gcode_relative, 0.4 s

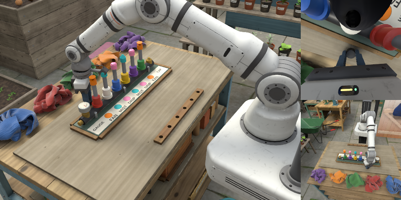R 707 165 28, 0 0 -100, -56 83 0, 27. Base. Camera -104 746 752, 51 -61 -61, -78 -62 -4

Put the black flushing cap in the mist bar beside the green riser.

G91 G1 X-0.4 Y-2.7 Z36.9 A0.0 B0.0 C5.7 S0.4
